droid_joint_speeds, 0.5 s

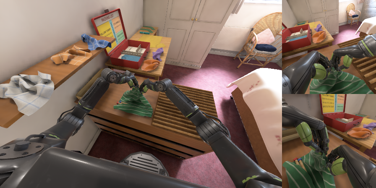R joints 49 8 -55 74 51 -53 33, 543 114 783, -20 49 -85, 92 40 2, 0, tips 16 46 120, 21 59 124, 4 57 123, -13 58 122, -27 60 109. L joints 32 31 -24 101 50 -71 33, 538 144 829, -5 -47 -88, -99 10 0, 0, tips 15 -48 122, 23 -54 125, 4 -52 124, -13 -49 122, -28 -50 109. Torso joints 345. Base. Head 12 50. Camera 98 17 1309, 63 13 -77, 21 -98 0

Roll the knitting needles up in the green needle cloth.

[0.00, 0.00, 0.00, 0.00, 0.00, 0.00, 0.00, 1.00, 0.000, 0.009, -0.003, -0.001, -0.011, -0.002, 0.000, -0.011, -0.001, 0.000, -0.008, 0.000, 0.000, -0.010, 0.000, 0.00, 0.00, 0.00, 0.00, 0.00, 0.00, 0.00, 1.00, 0.000, 0.000, 0.000, 0.000, 0.000, 0.000, 0.000, 0.000, 0.000, 0.000, 0.000, 0.000, 0.000, 0.000, 0.000, 0.000, 0.000, 0.000, 0.000, 0.00, 0.00]
